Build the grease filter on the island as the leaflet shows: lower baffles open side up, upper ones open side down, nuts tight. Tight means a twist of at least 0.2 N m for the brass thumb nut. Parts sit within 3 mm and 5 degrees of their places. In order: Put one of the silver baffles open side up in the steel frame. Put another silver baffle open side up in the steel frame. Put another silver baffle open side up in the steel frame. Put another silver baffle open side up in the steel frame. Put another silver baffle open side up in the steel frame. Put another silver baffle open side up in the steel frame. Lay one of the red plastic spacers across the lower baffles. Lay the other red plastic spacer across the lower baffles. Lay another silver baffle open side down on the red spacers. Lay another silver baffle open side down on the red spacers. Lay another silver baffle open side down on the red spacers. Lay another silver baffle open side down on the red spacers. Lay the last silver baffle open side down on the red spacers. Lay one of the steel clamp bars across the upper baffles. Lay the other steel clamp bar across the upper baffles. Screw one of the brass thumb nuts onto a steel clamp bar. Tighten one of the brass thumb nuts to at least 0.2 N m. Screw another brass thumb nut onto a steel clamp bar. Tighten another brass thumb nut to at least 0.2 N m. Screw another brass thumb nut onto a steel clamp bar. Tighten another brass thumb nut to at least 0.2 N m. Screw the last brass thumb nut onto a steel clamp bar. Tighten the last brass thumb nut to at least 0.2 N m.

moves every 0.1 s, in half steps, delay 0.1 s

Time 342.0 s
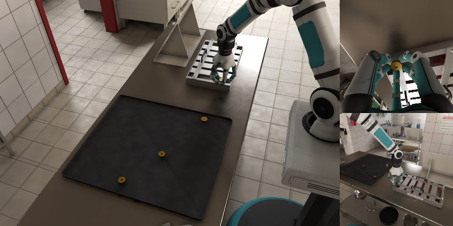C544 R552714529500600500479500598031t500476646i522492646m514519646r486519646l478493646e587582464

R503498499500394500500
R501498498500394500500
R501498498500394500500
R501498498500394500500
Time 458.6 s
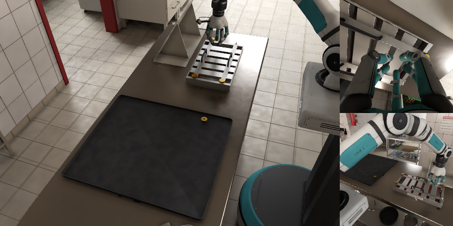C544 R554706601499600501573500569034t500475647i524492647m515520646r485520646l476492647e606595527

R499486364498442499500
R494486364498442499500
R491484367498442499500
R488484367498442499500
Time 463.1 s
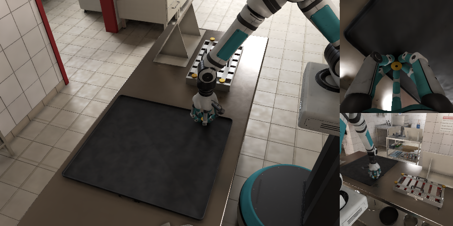C544 R526725476500600500406499535025t500480647i519494647m512517647r488517647l481494647e588581472

Rt500502498i497501498m498497498r502497498l503501498
Rt500507496i492503495m495492495r505493495l508503495
Rt500511495i486505492m492488492r508489492l513505492
Rt500511495i486505492m491487492r509488492l514505492
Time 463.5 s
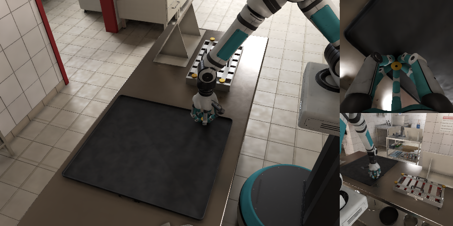C544 R526725476500600500406499535022t500481646i517494646m511516646r489516646l483494646e588581472

hold
Rr508488493
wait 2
R502490501
R502480501
R504464505500498500500
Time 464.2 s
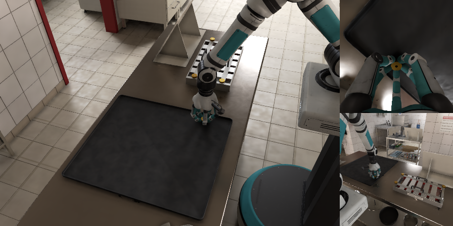C544 R526725476500600500407499535021t500481646i517494646m510515646r489515646l483494646e588581472

R509450514500494500500
R514436530500486500500
R521432547498480499500
R528436567498472499500
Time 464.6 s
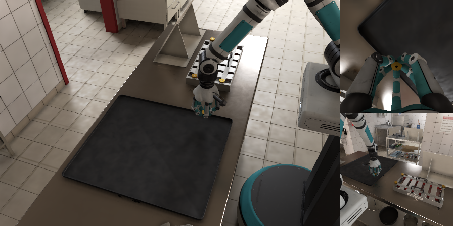C544 R528713480499600500404499528021t500481646i517494646m510515646r489515646l483494646e598574474

R535446584501464498500
R542462601501456498500
R547476613500450500500m493487492r507488493
R551488619500448500500
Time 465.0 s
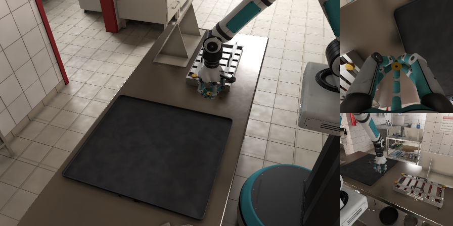C544 R535703499500600499400500500021t500481646i517494646m510515646r489515646l483494646e607569481

R552496622503446499500
R551498623503446499500
R549498623502446501500
R552500622502446501500
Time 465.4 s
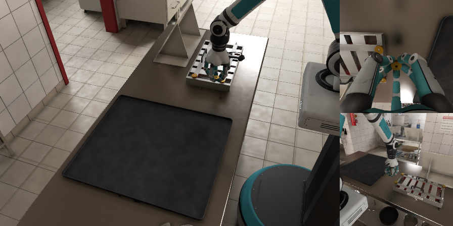C544 R545702525500600499408499461021t500481646i517494646m511515646r489515646l483494646e611569491

R552500622503446499500
R552500622501446498500
R550500621503446499500
R550500621503446499500
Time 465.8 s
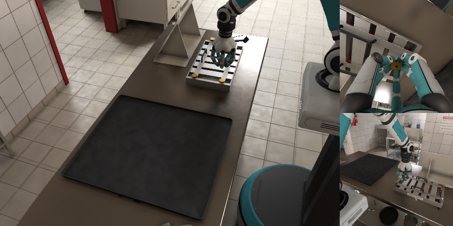C544 R556702551500600499430499428021t500481646i517494646m511515646r489515646l483494646e613572502

R550498621503446499500
R552498622502446501500
R550500621502446501500
R550500621501446498500
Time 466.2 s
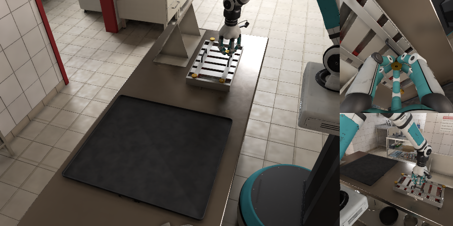C544 R566702578499600499464499407021t500481646i517494646m511515646r489515646l483494646e615578515

R549502618501448498500
R545510609502452501500
R540518596502456501500
R533524576503464499500
